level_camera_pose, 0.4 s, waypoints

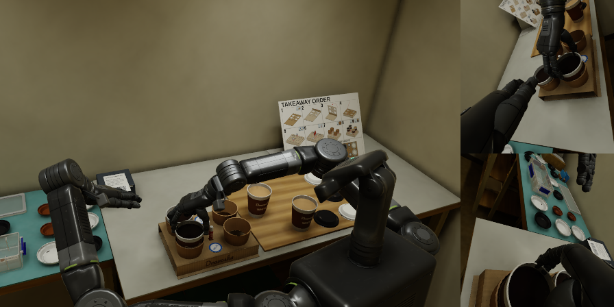R -59 808 902, 0 100 0, -99 0 11, 76, tips 15 2 125, 24 94 126, 6 93 126, -10 43 56, -22 42 51. L -259 713 799, 0 100 0, -53 0 -85, 30, tips 56 -104 75, 26 -143 96, 4 -153 102, -18 -145 97, -40 -123 85. Base. Camera 933, 4 51 86, 100 -7 0
R485702475500600500401500511076t500500500i500500500m500500500r500500500l500500500 L435678450500600500447500415030t500500500i500500500m500500500r500500500l500500500 B500500500

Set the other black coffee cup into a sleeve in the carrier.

R485707475500600500401500511062t500504500i500498500m500497500r500499500l501500500 L435678450500600500447500415029
